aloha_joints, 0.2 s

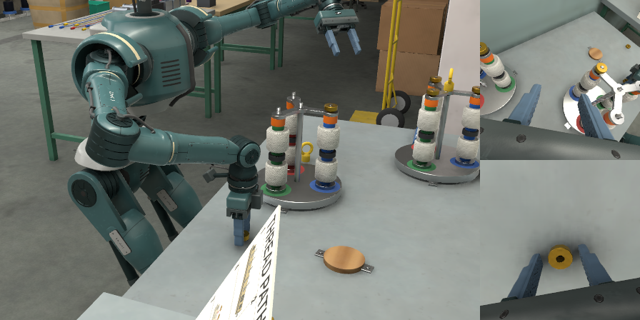R joints 78 58 -101 113 -105 73 -130, 397 -251 17, 0 0 -100, -12 99 0, 53. L joints 101 66 -78 102 -71 63 -12, 523 226 356, 47 -57 -67, -77 -64 0, 55. Torso joints 343. Base. Camera 773 -1268 698, -32 85 -41, 94 35 0
[1.757, 1.146, -1.362, 1.781, -1.240, 1.105, -0.217, 0.50, 1.356, 1.011, -1.757, 1.965, -1.827, 1.278, -2.261, 0.48, 0.343, 0.000, 0.000, 0.000]

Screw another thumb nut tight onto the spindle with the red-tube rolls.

[1.757, 1.147, -1.362, 1.780, -1.240, 1.105, -0.217, 0.50, 1.356, 1.011, -1.756, 1.965, -1.827, 1.279, -2.261, 0.12, 0.343, 0.000, 0.000, 0.000]
